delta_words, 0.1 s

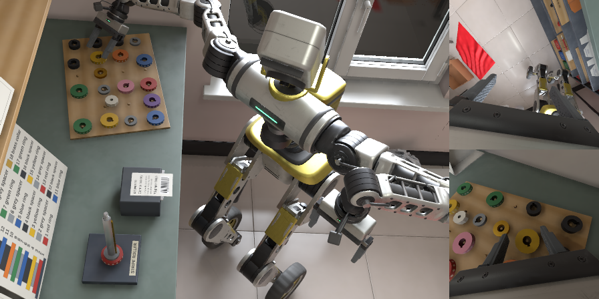R -316 1271 1398, -46 71 -53, -76 0 65, 65. L 344 1038 578, 0 100 0, -72 0 70, 110. Base. Camera 1323, 7 78 62, 100 -9 0

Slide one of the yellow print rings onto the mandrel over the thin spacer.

R right 1 down 19 near 1 tipaway 0
